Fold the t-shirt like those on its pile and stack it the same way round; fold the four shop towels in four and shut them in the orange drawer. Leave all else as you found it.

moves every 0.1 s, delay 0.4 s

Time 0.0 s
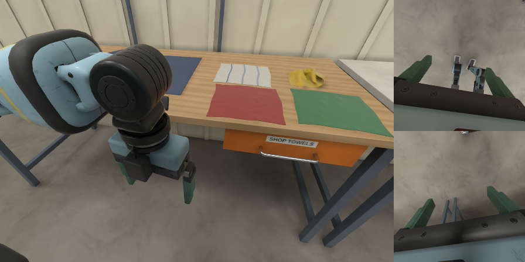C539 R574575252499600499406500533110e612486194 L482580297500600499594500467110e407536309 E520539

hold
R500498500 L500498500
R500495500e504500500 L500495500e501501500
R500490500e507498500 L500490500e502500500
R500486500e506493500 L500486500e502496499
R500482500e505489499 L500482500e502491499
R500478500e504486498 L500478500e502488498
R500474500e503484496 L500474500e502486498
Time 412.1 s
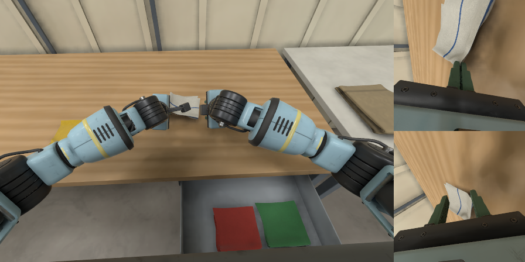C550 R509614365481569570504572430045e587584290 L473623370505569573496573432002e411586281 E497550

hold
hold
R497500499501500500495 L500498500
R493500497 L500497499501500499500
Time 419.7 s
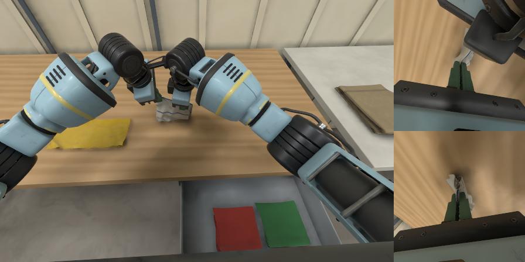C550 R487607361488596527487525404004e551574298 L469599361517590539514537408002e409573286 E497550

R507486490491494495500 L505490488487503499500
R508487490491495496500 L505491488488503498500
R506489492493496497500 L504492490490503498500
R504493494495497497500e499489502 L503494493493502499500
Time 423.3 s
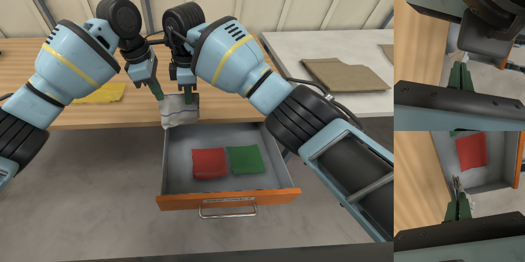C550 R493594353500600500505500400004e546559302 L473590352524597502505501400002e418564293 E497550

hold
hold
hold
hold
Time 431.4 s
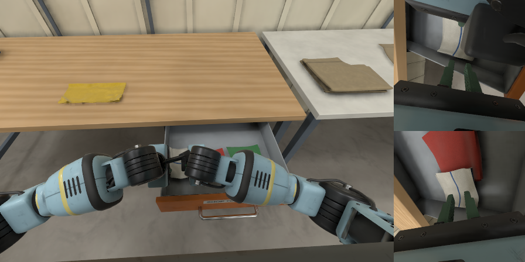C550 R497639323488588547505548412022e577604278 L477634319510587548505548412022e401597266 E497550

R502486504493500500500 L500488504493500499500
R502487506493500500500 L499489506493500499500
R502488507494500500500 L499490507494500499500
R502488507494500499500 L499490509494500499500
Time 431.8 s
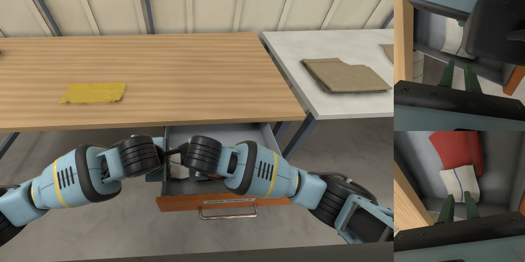C550 R497632323487589543506544410022e577601281 L477629320511589544505544410022e401595268 E497550

R502488508494500499500 L498491510494500499500
R503488509495500500500 L498491510495500499500
R503489510495501500500 L498492510495500500500
R503490510495501500500 L498492512495500500500
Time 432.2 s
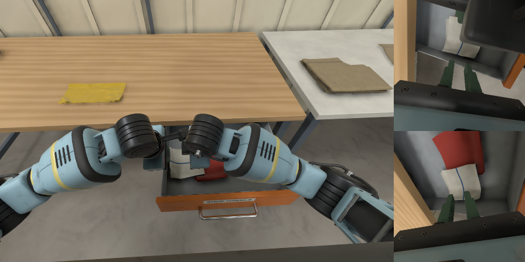C550 R498626326488593534506535406022e575598284 L477624322512593535506535406022e402592272 E497550

R503490510495500500500 L498493512495500499500
R503491510495500500500 L498494512495500499500
R502492508496500500500 L499495510
R502494506 L499497506498501500500
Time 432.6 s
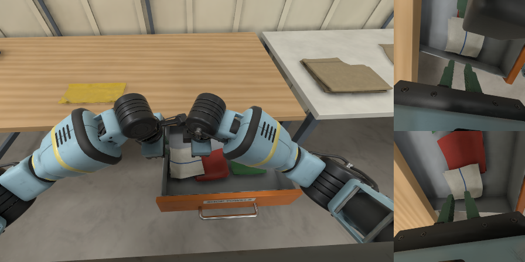C550 R499621330488596526505527404022e573594287 L476620327513595528506527404022e404589276 E497550

L499498503
hold
hold
hold
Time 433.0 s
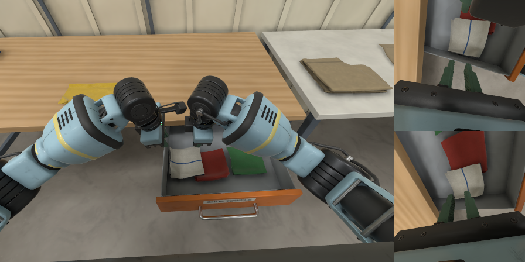C550 R500618333488597520506521402022e571591290 L475618332514597522506521402022e406586279 E497550

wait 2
R500501501
hold
R500500500499500499500
hold
R499500500500500500500
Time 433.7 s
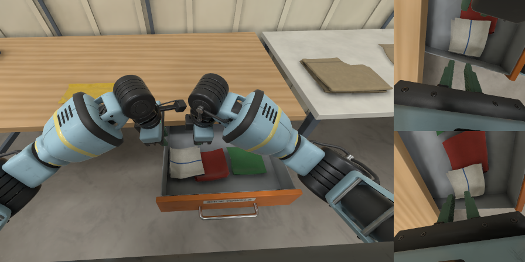C550 R500617334488597520506521402022e571590290 L475617332514597521506520402022e407585279 E497550

R500500501500498500540 L500501500499500500533
R502498503500495499500 L501504501498499500500
R504497506500490498500 L502507502497499501500
R506496509500486498500 L502510501496500502500
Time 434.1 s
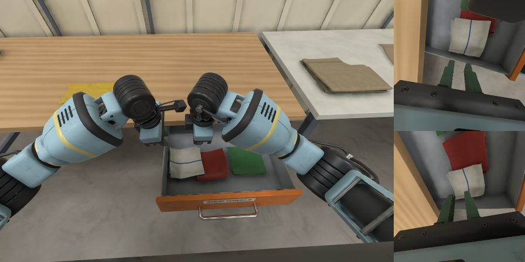C550 R500617334489598519506520402022e571590291 L475617332514597521506520402022e407585279 E497550

R507495511500484497500 L502511501496500502500
R507495511500484497500 L502512501496500502500
R506495510500483497500 L502512501495500502500
R507495510500483497500 L502512501495500502500
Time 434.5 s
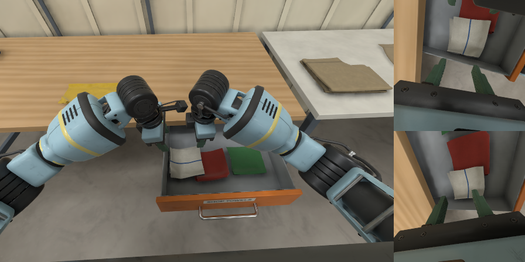C550 R501616336489598518517520403059e571588291 L476619333513598518506517402055e408586280 E497550

R507495511500484496500 L502511501496500503500
R507495510499484496500 L502511500496500503500
R507495510500483497500 L501512500496499502500
R507495511500483497500 L500512500495499502500
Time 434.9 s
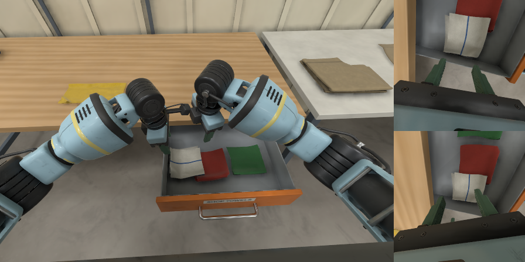C550 R504614341489598516542519411062e573584294 L476625333510599511506510401055e411586281 E497550

R507495511500483497500 L501511499496500502507
R506495510500483497500 L500511500497500501500
R507495510500484497500 L499512500498500501500
R507495511500484497500 L500512500
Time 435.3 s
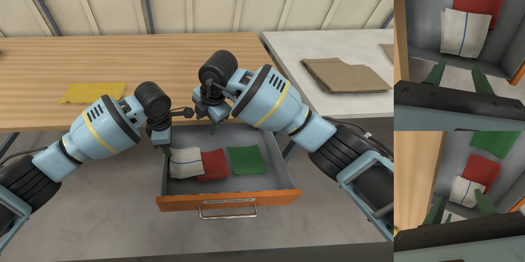C550 R507612345491599513564516425062e574579296 L477630333506600504506504400055e415587282 E497550

R507495511500483496500 L500511500
R507495510500483496500 L500511500
R507495510500484497500 L500511500
R507495511500484497500 L500511500
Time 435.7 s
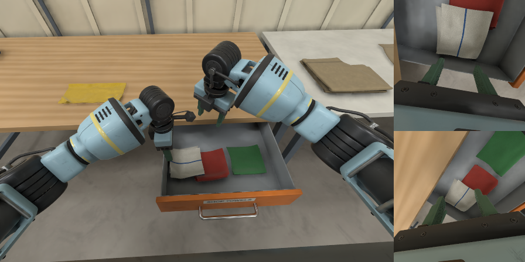C550 R510610350492599511581513443062e574574298 L477635333504600500506500400062e418588282 E497550

R507495511500483497500 L500511500
R507495511500483497500 L500512500e499501499
R507495511499484496500 L500512500
R507495510500484496500 L499511500
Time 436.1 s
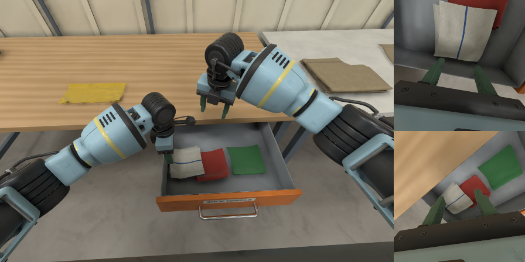C550 R513608355495599509594508466062e573569300 L477640333504600500506500400062e419589281 E497550

R506495509500485497500 L500510499
R505496507500488498500 L500507500
R503498505500493499500 L500504501
L500502500
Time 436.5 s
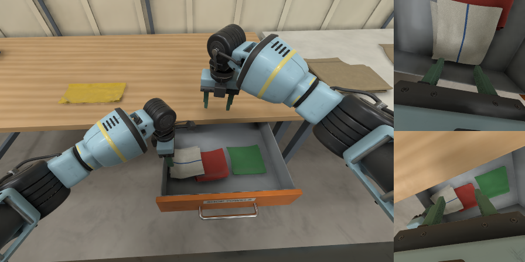C550 R516606360498600508600503491062e571564301 L477645333504600500506500400062e419590281 E497550

hold
hold
hold
L500501500
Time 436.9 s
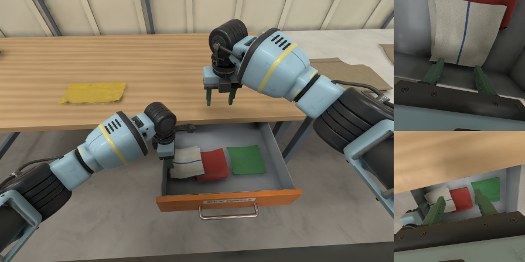C550 R518605362499600508600500506062e570561302 L477648333504600500506500400062e419591280 E497550

R500500500 L500503500
L500505500
L500506500
L500506500
L500506500
L500506500
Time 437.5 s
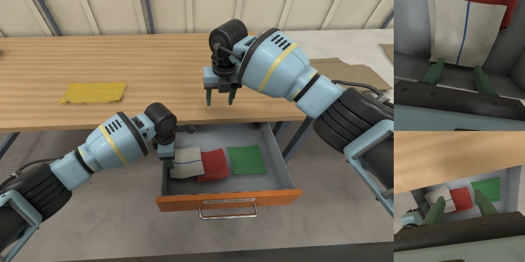C550 R518605362499600508600500506062e570561302 L477648333504600500506500400062e420592280 E497550

L500506500
L500506500
L500505500
L500505500
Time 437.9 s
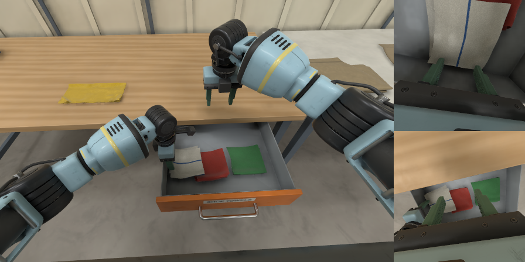C550 R518604362499600508600500506062e570561302 L477651333504600500506500400062e420592280 E497550

L500505500
L500506500
L500506500
L500506500
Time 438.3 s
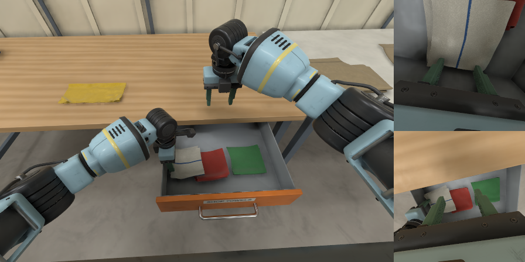C550 R518604362499600508600500506062e570561302 L477653333504600500506500400062e421593279 E497550

L500506500
L500506500
L500506500
L500504500
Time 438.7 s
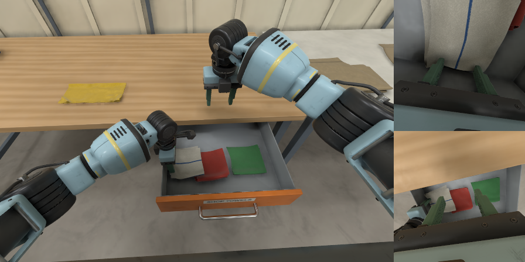C550 R518604362499600508600500506062e570561302 L477656333504600500506500400062e421594279 E497550

hold
hold
L500495500
L500488500
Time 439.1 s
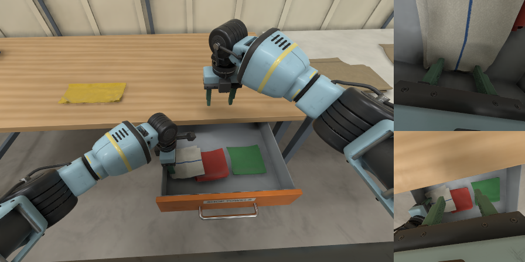C550 R518604362499600508600500506062e570561302 L477658333504600500506500400062e422595278 E497550

L500480500
L500474500
L500471501501497500500
L501471501502494500500
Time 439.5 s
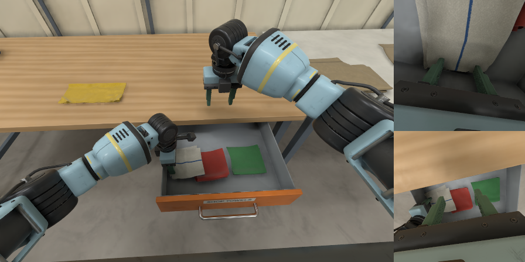C550 R518605362499600508600500506062e570561302 L477658333504600500506500400062e422595278 E497550

L502471501502491501500
L503471501502489501500
L505472501503488501500
L506473501503488501500
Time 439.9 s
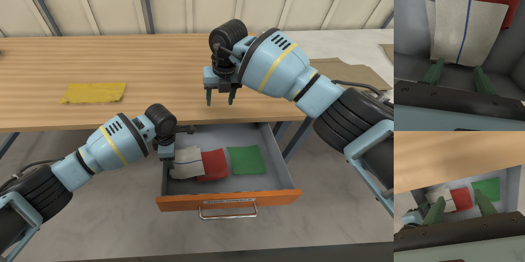C550 R518604362499600508600500506062e570561302 L477647333504600501508501400062e419592280 E497550

L507472501503489501500
L507473501502490501500
L506479501502492501500
L504485501501495500500e503492505
